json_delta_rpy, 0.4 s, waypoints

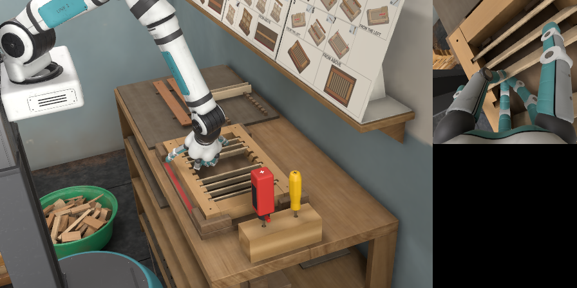R 456 -165 53, 2 57 -82, 2 -82 -57, 3, tips 0 -9 145, 93 -30 144, 6 8 146, -6 8 146, -89 -29 145. Base. Camera 105 -1463 882, 26 83 -50, 94 -34 -8

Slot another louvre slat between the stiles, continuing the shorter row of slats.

{"arm": {"position": {"x": 0.1, "y": -0.1, "z": 0.2}, "grip": 0.03, "thumb": {"thumb_x": 0.0, "thumb_y": -1.2, "thumb_z": 0.1}, "index": {"index_x": -0.2, "index_y": 0.1, "index_z": 0.1}, "middle": {"middle_x": 0.3, "middle_y": 1.3, "middle_z": -0.2}, "ring": {"ring_x": -0.1, "ring_y": 1.1, "ring_z": 0.1}, "little": {"little_x": 0.1, "little_y": -0.1, "little_z": 0.1}}, "base": {"forward": 0.0, "left": 0.2, "turn_left": 0.0}}
